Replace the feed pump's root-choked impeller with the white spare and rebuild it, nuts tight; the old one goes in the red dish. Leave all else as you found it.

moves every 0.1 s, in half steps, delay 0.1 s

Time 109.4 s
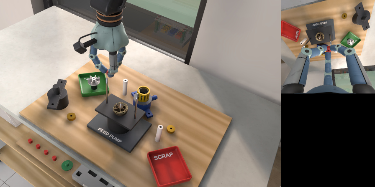C545 R482617388501600500473500596010t500488646i512507646m489507646e430526324

R436550545502516501500
R454568531502516501500
R477588518500518503500
R492606507502518501500
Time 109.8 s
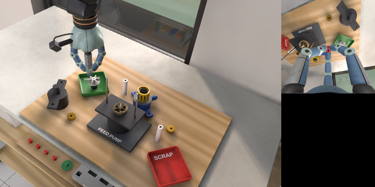C545 R470629396501600500486501599010t500488646i512507646m489507646e431529331

R499614502502518501500
R500612500500520500500
R500600500500516500500
R500584500501510498500
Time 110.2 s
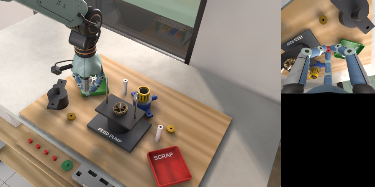C545 R469654397500600499500501600010t500488646i512507646m489507646e436537340

R501560498501506498500m510496495
R501538498
R500518500
R500508500
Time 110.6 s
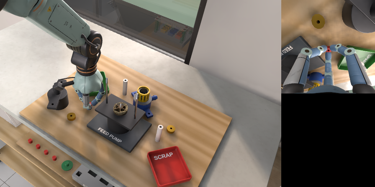C545 R470666396500600499504501600010t500488646i513507646m489507646e438541344

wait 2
Rt500505498i492496496m507496496
Rt500502499i497499499m502499499
Rt500499500i501500500m499501500
Rt500497500i503502500m497502500
Rt500495500i504502500m496502500
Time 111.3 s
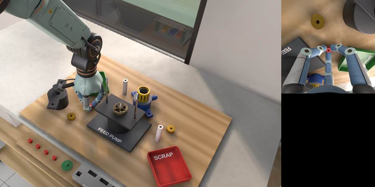C545 R470666397501600500504500600014t500486646i514508646m488508646e438541344

Rt500484500i513508500m487507500
Rt500486500i510506500m489506500
hold
Rt500497500i502501500
